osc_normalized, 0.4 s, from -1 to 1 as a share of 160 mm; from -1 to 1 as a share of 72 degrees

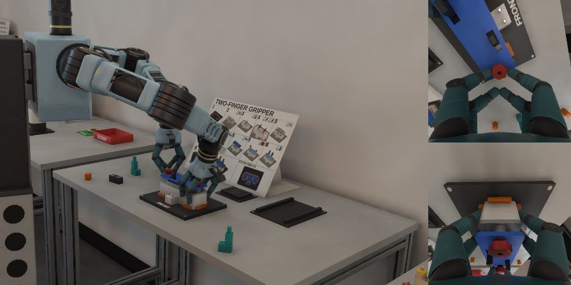R 407 -190 869, -10 33 -94, -95 -30 0, 52, tips 19 -33 131, 19 35 131, -19 35 131, -19 -33 131. L 371 -45 917, 0 0 -100, -98 21 0, 24, tips 19 20 130, 19 -20 131, -19 -7 127, -19 7 127. Base. Camera -195 -1597 1422, 41 88 -25, 91 -42 4

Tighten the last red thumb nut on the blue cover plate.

[0.000, 0.000, 0.000, 0.000, 0.000, 0.000, 0.35, 0.000, 0.000, 0.000, 0.000, -0.006, 0.000, 0.000, 0.000, 0.000, 0.000, 0.000, 0.000, -0.072, -0.025, 0.002, 0.002, 0.000, 0.544, 0.39, 0.000, 0.023, 0.005, 0.000, -0.024, 0.001, 0.000, -0.093, 0.024, 0.000, 0.096, 0.024, 0.000, 0.000, 0.000]
